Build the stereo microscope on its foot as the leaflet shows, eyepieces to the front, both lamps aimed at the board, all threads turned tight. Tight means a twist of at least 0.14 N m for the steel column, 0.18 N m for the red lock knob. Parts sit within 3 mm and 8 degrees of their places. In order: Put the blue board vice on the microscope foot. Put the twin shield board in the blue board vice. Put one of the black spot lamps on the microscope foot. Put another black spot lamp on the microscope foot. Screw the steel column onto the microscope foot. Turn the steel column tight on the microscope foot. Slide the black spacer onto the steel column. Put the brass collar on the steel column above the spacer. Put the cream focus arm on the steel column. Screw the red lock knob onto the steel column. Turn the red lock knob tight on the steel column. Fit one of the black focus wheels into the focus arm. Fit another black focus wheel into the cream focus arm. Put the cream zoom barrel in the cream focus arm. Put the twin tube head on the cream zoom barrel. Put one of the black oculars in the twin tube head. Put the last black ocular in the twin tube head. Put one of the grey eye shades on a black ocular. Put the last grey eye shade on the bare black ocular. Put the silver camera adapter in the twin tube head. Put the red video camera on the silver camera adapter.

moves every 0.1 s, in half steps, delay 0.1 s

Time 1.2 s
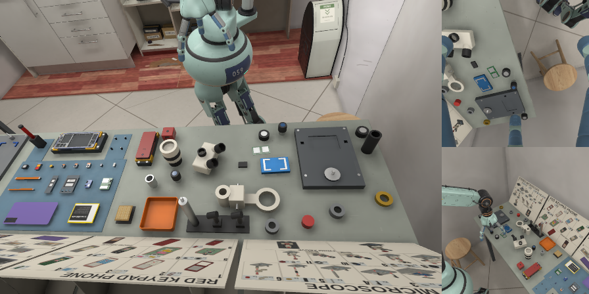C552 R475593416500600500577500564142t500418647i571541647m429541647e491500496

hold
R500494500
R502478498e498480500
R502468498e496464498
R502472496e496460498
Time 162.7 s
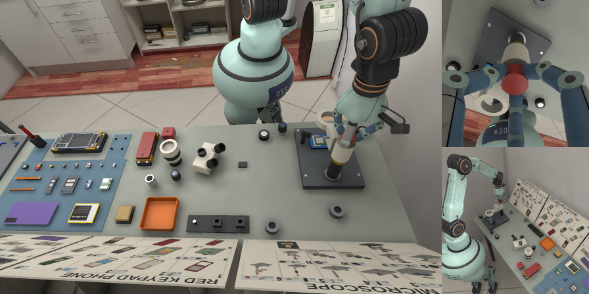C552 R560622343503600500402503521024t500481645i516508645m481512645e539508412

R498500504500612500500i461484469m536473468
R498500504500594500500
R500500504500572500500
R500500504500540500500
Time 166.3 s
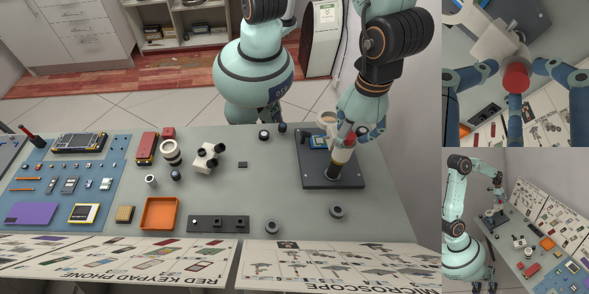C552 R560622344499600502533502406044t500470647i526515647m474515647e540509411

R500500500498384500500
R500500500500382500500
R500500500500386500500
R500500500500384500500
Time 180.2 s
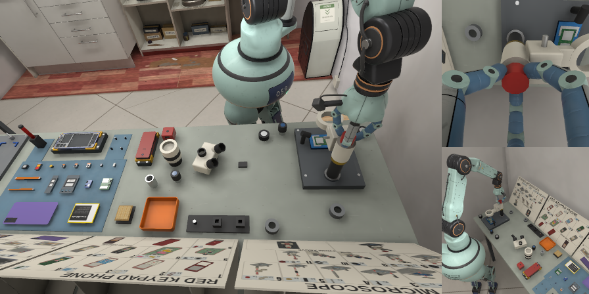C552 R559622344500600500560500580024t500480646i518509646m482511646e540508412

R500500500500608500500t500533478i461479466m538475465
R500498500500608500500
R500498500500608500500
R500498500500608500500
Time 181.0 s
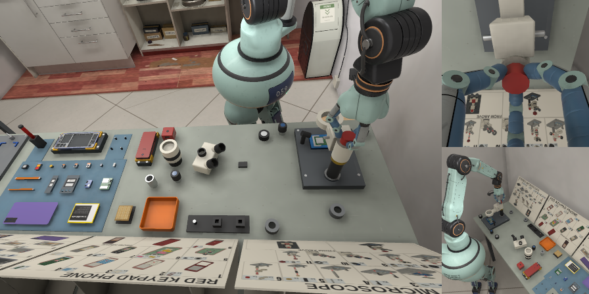C552 R560622344500600500575500434023t500481646i517510646m483511646e540508412

R498498500500608500500
R498498500500608500500
R498498500500608500500
R498498500500610500500
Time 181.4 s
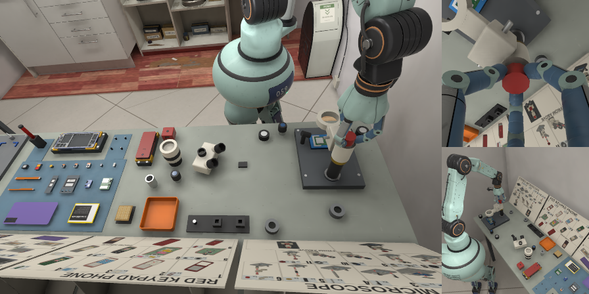C552 R560623344500600500503500400023t500481646i517510646m483511646e540508412

R498498500500608500500
R498498500500608500500
R498498500500610500500
R498498500500608500500
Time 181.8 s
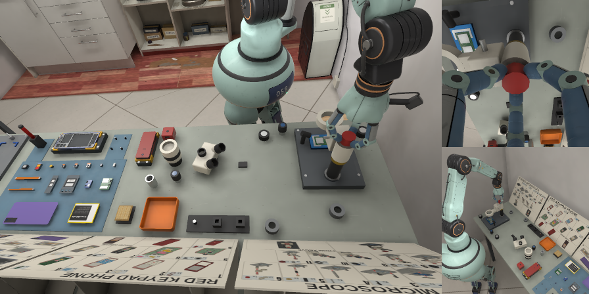C552 R560623344500600500428500431023t500481646i517509646m483511646e540508412

R496498500500608500500
R496498500500608500500t500532479m537474466
R498498502500608500500
R498498502500610500500
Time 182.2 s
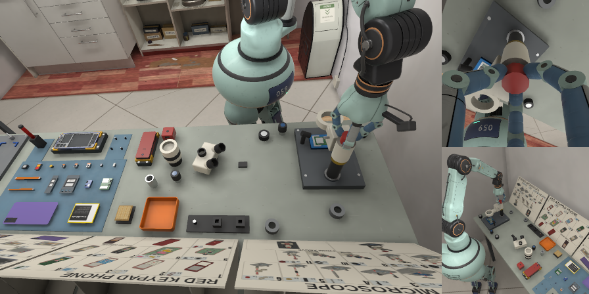C552 R560623344500600500400500505023t500481646i517509646m483511646e540508411

R498498502500608500500
R498498502500598500500
R498498502500582502500
R498498502500554502500
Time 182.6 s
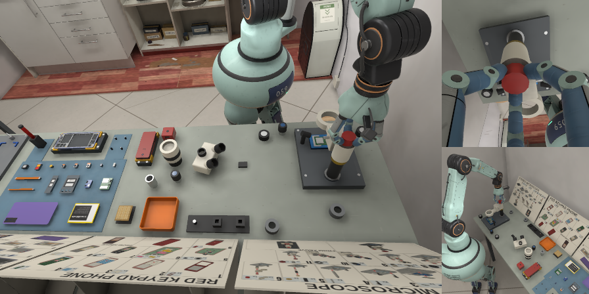C552 R560623344500600500434500575023t500481646i517510646m482510646e540508412

R500498502500522500500
hold
R498498502500500500500
hold
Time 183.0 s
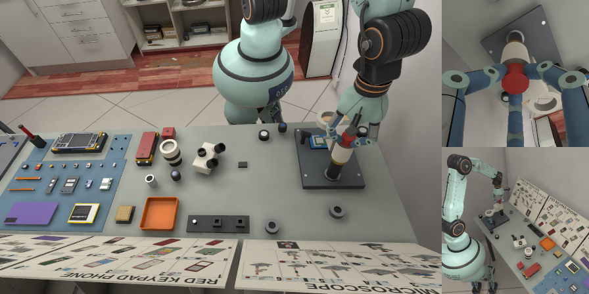C552 R559623344500600500454500589023t500481646i517510646m482510646e540508412

Rt500518491i478488486m522485486
Rt500501500i499500500m501500500
Rt500498500i502501500m498501500
Rt500497500i503502500m497502500
R500500500t500493500i507504500m494504500
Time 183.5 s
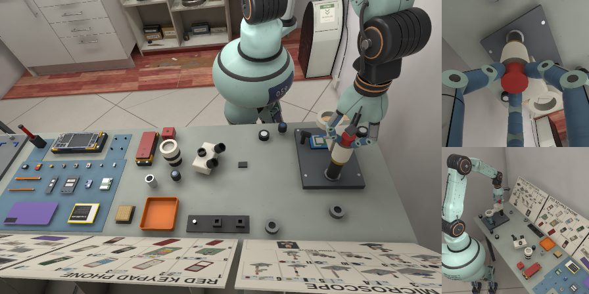C552 R559622344500600500454500589029t500477647i519510646m480511647e540508412

Rt500492500i507505500m494504500
Rt500494500i505503500
Rt500498500m498501500
hold
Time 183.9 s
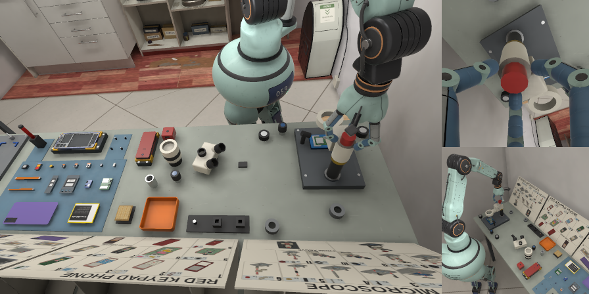C552 R559622344500600500454500589044t500470647i526515646m474515647e540508412

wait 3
R500500500500484500500
R500500500500454500500
R500500500500426500500
R500500500500406500500
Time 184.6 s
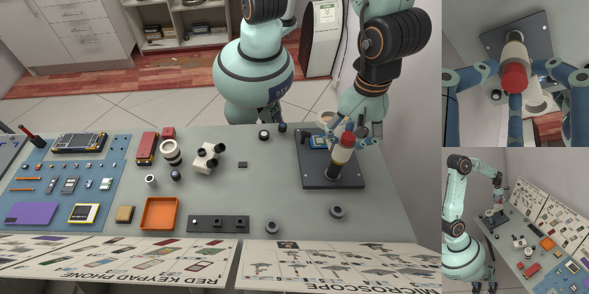C552 R559622344500600500434500575044t500470647i526515646m474515647e540508412

R500500500500394500500
R500500500500392500500
R500500500500392500500
R500500500500394500500
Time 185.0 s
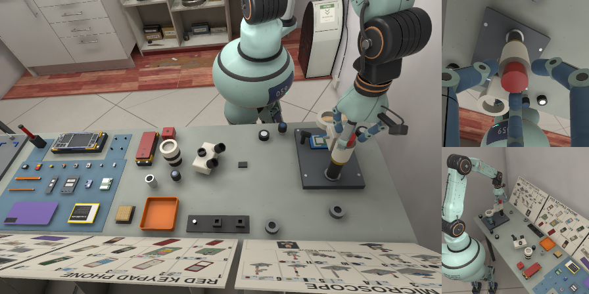C552 R559622344500600500400500507044t500470647i526515646m474515647e540508412

R500500500500390500500
R500500500500390500500
R500500500500392500500
R500500500500392500500
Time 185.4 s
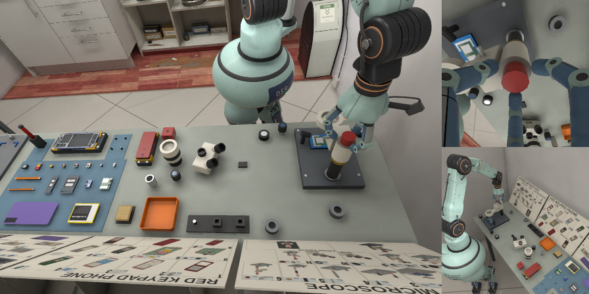C552 R559622344500600500428500431044t500470647i526515646m474515647e540508412

R500500500500390500500
R500500500500392500500
R500500500500392502500
R500500500500392502500
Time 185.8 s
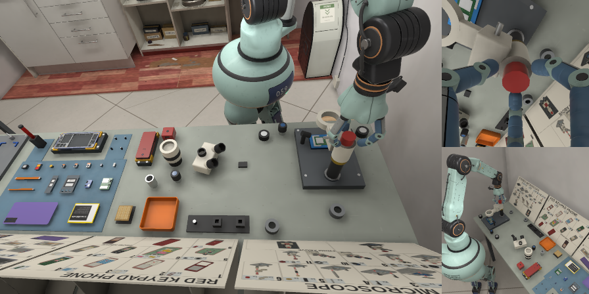C552 R559622344500600500502500400044t500470647i526515646m474515647e540508412

R500500500502392500500
R500500500502392500500
R500500500500392500500
R500500500500392500500
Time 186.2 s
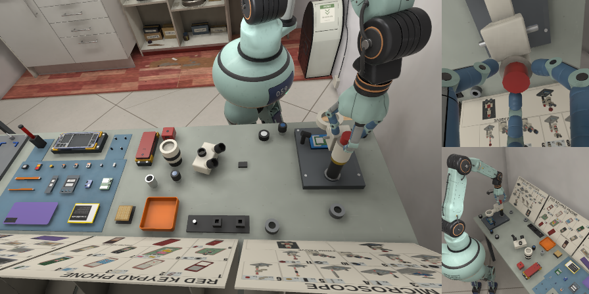C552 R559622344500600500574500433044t500470647i526515646m474515647e540508412

R500500500500392500500
R500500500500392500500
R500500500500392500500
R500500500500394502500
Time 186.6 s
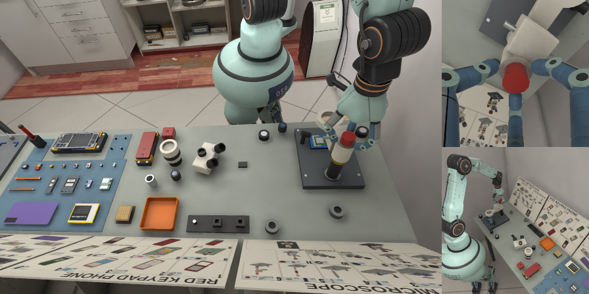C552 R559622344500600500600500510044t500470647i526515646m474515647e540508412

R500500500500392502500
R500500500500390500500
R500500500500392500500
R500500500500392500500
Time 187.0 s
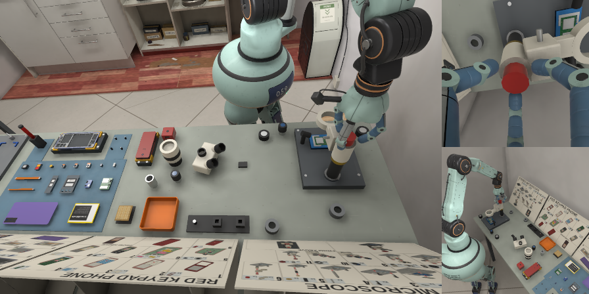C552 R559622344500600500561500579044t500470647i526515646m474515647e540508412

R500500500500402500500
R500500500500420500500
R500500500500446500500
hold
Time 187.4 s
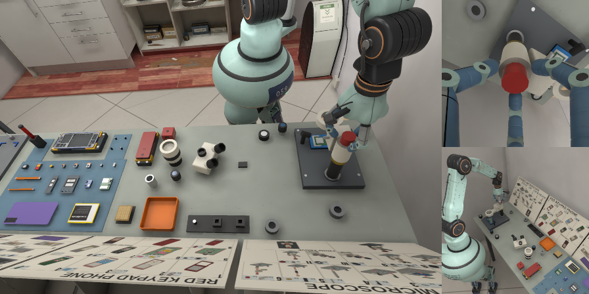C552 R559622344500600500498500600044t500470647i526515646m474515647e540508412

R500500500500496500500
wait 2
Rt500505500i496498500m504497500
hold
Rt500505500m505497500
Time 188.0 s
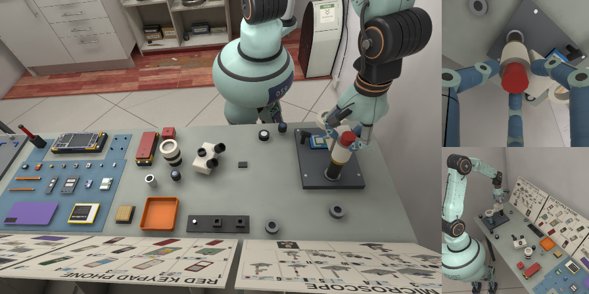C552 R559622344500600500493500600039t500472647i524514646m476514647e540508412

Rt500505500i496498500m505498500
Rt500505500m505498500
Rt500505500i496498500m505497500
Rt500500499i496498501m500500499
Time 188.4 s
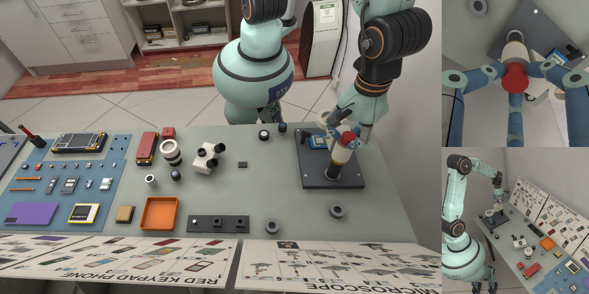C552 R560622344500600500493500600029t500478647i520512646m480512647e540508412

Rt500502499i500500501m502499499
Rt500515494i485491492m518489491
Rt500525488i473484481m531482481
Rt500526486i471483479m532482478
hold
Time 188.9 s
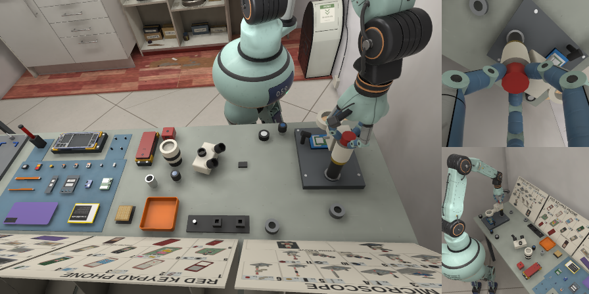C552 R560623344500600500493500600025t500480646i518510646m482511646e540508412

hold
hold
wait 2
R498498502500518500500
R498500502500548500500
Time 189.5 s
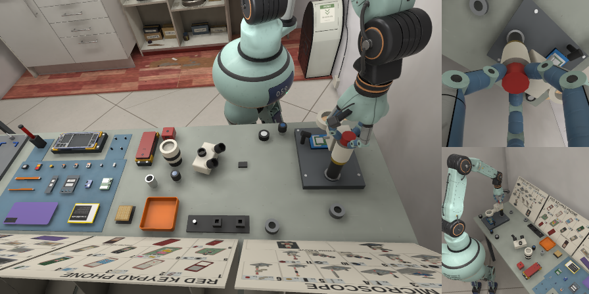C552 R560623344500600500495500600024t500480646i518510646m483511646e540508412

R498500500500578500500t500526486i469484478m531480477
R498498500500602500500t500529483i466482474m534477473
R498498502500614500500t500532480i463480469m537476468
R498500502500618500500t500533478i461479466m538475465
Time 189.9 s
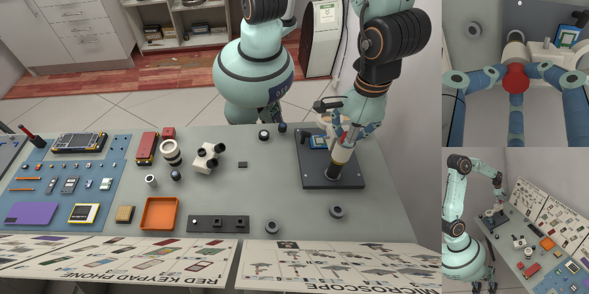C552 R560623344500600500555500584024t500481646i518510646m483511646e540508412

R500498500500618500500m538475466
R500498500500616500500t500532479i462479467
R500498500500618500500
R500498500500618500500
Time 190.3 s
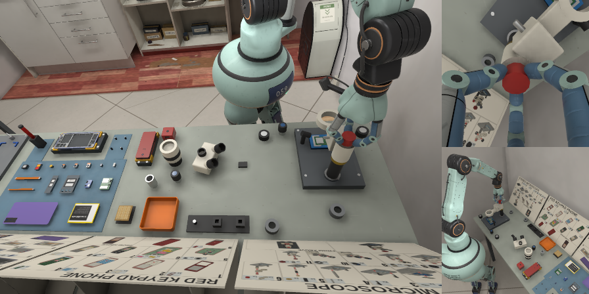C552 R559623344500600500600500510024t500481646i518510646m483511646e540508412

R500498500500616500500
R500498500500616500500
R500498500500618498500
R500498500500616498500i461480466m537474466
